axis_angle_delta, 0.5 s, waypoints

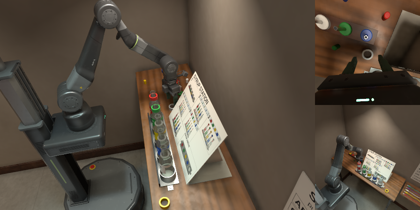R 562 34 60, -1 0 -100, 34 -94 0, 64. Base. Camera 425 -963 892, 4 76 -65, 98 -15 -11

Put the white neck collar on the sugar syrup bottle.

position: -0.1 0.0 -4.6; rotation: -0.03 -0.93 -0.36 0.8
base: 0.0 0.0 0.0
